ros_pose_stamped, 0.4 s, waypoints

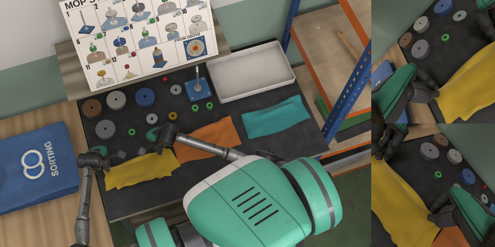R 467 86 28, -26 2 -97, 94 24 -24, 0, tips 13 38 125, 16 54 126, 3 51 126, -12 47 122, -27 49 109. L 483 277 29, -26 2 -97, -94 21 26, 0, tips 14 -37 126, 20 -50 125, 4 -49 125, -13 -47 122, -28 -49 109. Base. Camera -193 180 1709, 39 -13 -91, -39 -92 -4
right_pose: {position: {x: 0.4665, y: 0.0855, z: 0.0280}, orientation: {x: -0.613, y: -0.780, z: 0.071, w: 0.109}}
right_gripper: {position: 0.0000}
right_thumb: {thumb_x: 0.0131, thumb_y: 0.0377, thumb_z: 0.1250}
right_index: {index_x: 0.0165, index_y: 0.0536, index_z: 0.1261}
right_middle: {middle_x: 0.0030, middle_y: 0.0512, middle_z: 0.1260}
right_ring: {ring_x: -0.0123, ring_y: 0.0473, ring_z: 0.1221}
right_little: {little_x: -0.0271, little_y: 0.0491, little_z: 0.1094}
left_pose: {position: {x: 0.4829, y: 0.2771, z: 0.0294}, orientation: {x: 0.622, y: -0.772, z: -0.088, w: 0.097}}
left_gripper: {position: 0.0000}
left_thumb: {thumb_x: 0.0143, thumb_y: -0.0370, thumb_z: 0.1258}
left_index: {index_x: 0.0197, index_y: -0.0503, index_z: 0.1254}
left_middle: {middle_x: 0.0040, middle_y: -0.0494, middle_z: 0.1249}
left_ring: {ring_x: -0.0128, ring_y: -0.0466, ring_z: 0.1218}
left_little: {little_x: -0.0280, little_y: -0.0485, little_z: 0.1094}
base: {forward: 0.0000, left: 0.0000, turn_left: 0.000}

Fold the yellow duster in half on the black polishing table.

right_pose: {position: {x: 0.4796, y: 0.0847, z: 0.0251}, orientation: {x: -0.614, y: -0.781, z: 0.062, w: 0.096}}
right_thumb: {thumb_x: 0.0174, thumb_y: 0.0617, thumb_z: 0.1154}
right_index: {index_x: 0.0193, index_y: 0.0368, index_z: 0.1194}
right_middle: {middle_x: 0.0042, middle_y: 0.0446, middle_z: 0.1227}
right_ring: {ring_x: -0.0121, ring_y: 0.0464, ring_z: 0.1217}
right_little: {little_x: -0.0270, little_y: 0.0491, little_z: 0.1094}
left_pose: {position: {x: 0.4957, y: 0.2762, z: 0.0266}, orientation: {x: 0.623, y: -0.774, z: -0.077, w: 0.085}}
left_thumb: {thumb_x: 0.0170, thumb_y: -0.0633, thumb_z: 0.1158}
left_index: {index_x: 0.0194, index_y: -0.0376, index_z: 0.1209}
left_middle: {middle_x: 0.0044, middle_y: -0.0454, middle_z: 0.1229}
left_ring: {ring_x: -0.0128, ring_y: -0.0473, ring_z: 0.1218}
left_little: {little_x: -0.0279, little_y: -0.0485, little_z: 0.1094}
base: {forward: -0.0001, left: 0.0000, turn_left: 0.000}
